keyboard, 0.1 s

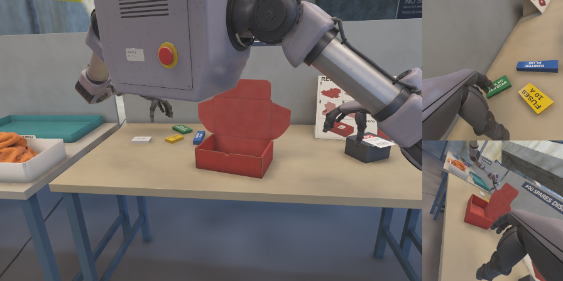R 382 332 850, -16 97 18, -66 -24 71, 83, tips 15 -2 125, 25 96 125, 5 96 125, -15 96 122, -38 93 107. L -259 420 1405, 3 100 -4, -74 0 -67, 87, tips 15 5 124, 25 -98 125, 5 -98 125, -15 -98 122, -38 -93 108. Base. Camera 520, -1 37 93, 100 4 0

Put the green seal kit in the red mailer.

L> x1 B 18 6 -2.0
